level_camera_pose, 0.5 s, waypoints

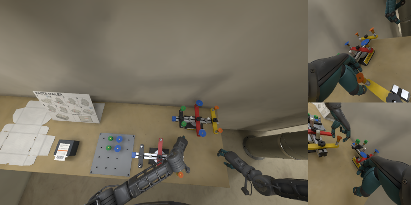R 427 783 -42, 0 100 1, -42 -1 91, 38, tips 15 20 124, 24 73 126, 6 74 125, -10 40 66. L 173 815 43, -2 100 5, -58 3 -81, 43, tips 15 -18 124, 24 -76 125, 6 -76 126, -10 -40 66. Base. Camera 1836, 0 92 40, 100 0 0
R607696240500600501458499591038t500500500i500500500m500500500r500500500 L543704261498600505442503419043t500500500i500500500m500500500r500500500 B500500500

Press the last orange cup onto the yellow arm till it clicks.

Ri500501500 L547700267499600500442499418044m500499500
